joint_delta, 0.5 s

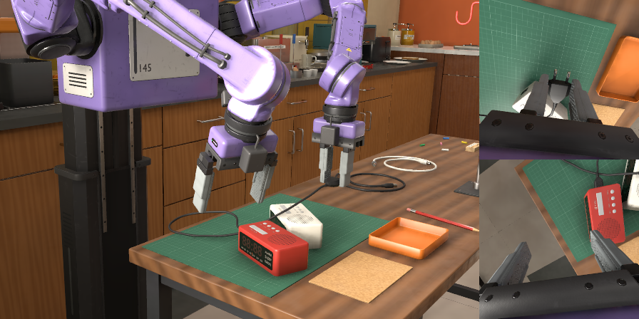R joints 119 27 37 86 117 84 -158, 495 -190 145, -33 11 -94, 31 95 0, 94. L joints 114 34 48 106 -57 -69 -7, 475 155 102, -1 0 -100, 100 7 -1, 34. Torso joints 762. Base. Camera 1075 -829 427, -64 73 -25, 75 66 2

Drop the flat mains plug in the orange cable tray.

R500500500500500501499500 L365430594161582400093490 B500500500
